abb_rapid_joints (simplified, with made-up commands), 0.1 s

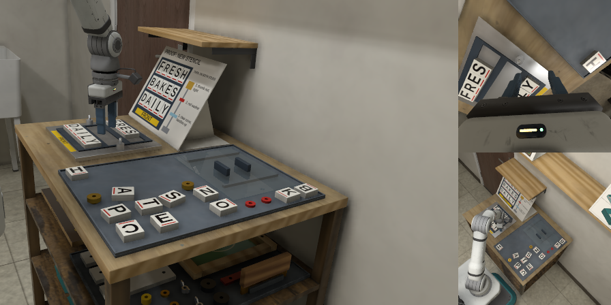R joints -32 37 109 0 34 80, 493 274 90, 1 0 -100, -74 -67 -1, 56. Torso joints 546. Base. Camera 72 -747 434, 61 71 -35, 78 -62 9
MoveAbsJ [-32.3,36.5,108.6,-0.2,34.5,80.1], v10, fine, tool0;
g_MoveTo 56.0;
Set_torso [546.1];
Set_base [0.0,0.0,0.0];

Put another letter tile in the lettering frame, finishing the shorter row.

MoveAbsJ [-31.4,32.1,118.2,-0.1,29.8,60.6], v400, fine, tool0;
